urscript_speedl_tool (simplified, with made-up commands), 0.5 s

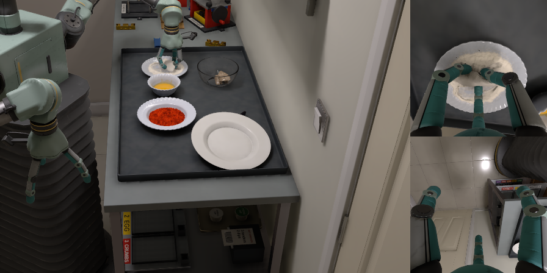R -346 878 1019, 0 100 0, 45 0 89, 142, tips 0 -82 147, 71 41 147, -71 41 147. L -102 1083 2000, 1 100 1, 77 0 -64, 29, tips 0 12 146, 21 -11 147, -26 -15 147. Base. Camera 1108, 2 59 81, 100 -3 0

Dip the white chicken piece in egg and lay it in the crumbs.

right: speedl(in_tool([0.000, 0.000, 0.000, 0.00, 0.00, 0.00]), a=5)
right: rq_move(0)
right: set_thumb([0.000, 0.000, 0.000])
right: set_index([0.000, 0.000, 0.000])
right: set_middle([0.000, 0.000, 0.000])
left: speedl(in_tool([0.014, 0.007, -0.003, 0.00, 0.00, 0.00]), a=5)
left: rq_move(231)
left: set_thumb([0.000, 0.000, 0.000])
left: set_index([0.000, 0.000, 0.000])
left: set_middle([0.000, 0.000, 0.000])
set_base([0.000, 0.000, 0.000])
